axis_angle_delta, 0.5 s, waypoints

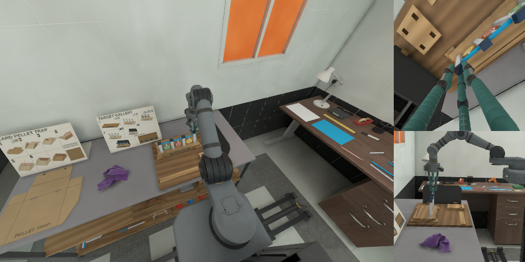R 672 -69 177, 0 -1 -100, -2 100 -1, 25. Base. Camera 16 142 919, 64 -23 -73, -34 -94 0

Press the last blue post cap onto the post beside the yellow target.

position: -0.1 0.0 -0.5; rotation: 0.94 -0.31 -0.13 0.3; gripper: 0.0
base: 0.0 0.0 0.0
